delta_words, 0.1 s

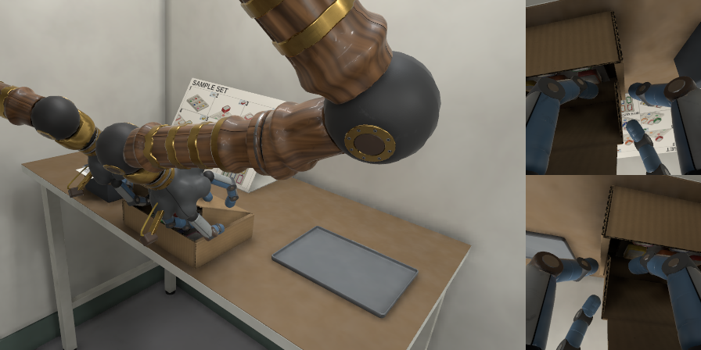R -73 414 765, 46 67 58, -40 -43 81, 65, tips 0 -42 179, 42 0 179, -1 42 179, -41 0 179. L -240 414 898, 46 67 58, -88 43 21, 64, tips 0 42 179, 42 0 179, -1 -42 179, -41 0 179. Base. Camera 1319, 3 38 92, 100 -9 0

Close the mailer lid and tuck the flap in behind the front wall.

R down 1 tipaway 0 close 1t500500500i500500500m500500500r500500500 L right 1 up 1 tipaway 0 close 1t500499500i500500500m501501500r500500500 B500500500
